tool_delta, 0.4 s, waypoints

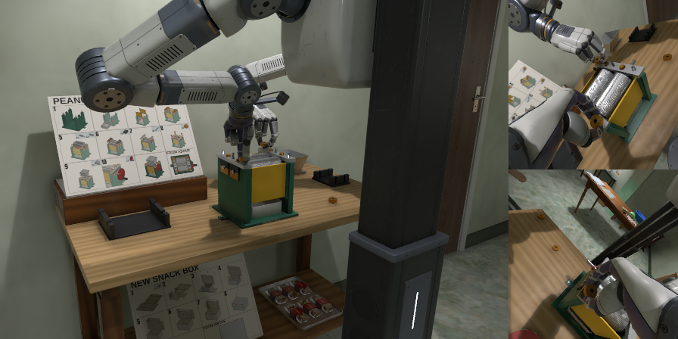R 38 281 1290, 0 100 1, 74 0 -68, 20, tips 15 28 124, 24 63 125, 6 64 125, -10 42 57, -22 42 51. L -23 280 1102, -1 100 -1, 11 0 -99, 20, tips 17 -28 124, 24 -64 125, 5 -63 125, -10 -42 56, -22 -41 51. Base. Camera 1261, 0 28 96, 100 -1 0

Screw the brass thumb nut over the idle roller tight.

R500500500500500595485t501518494i498490497m500492497r500501499l500500500 L499501500501500594485t499483495i498510497m500507497r499499499l500500500
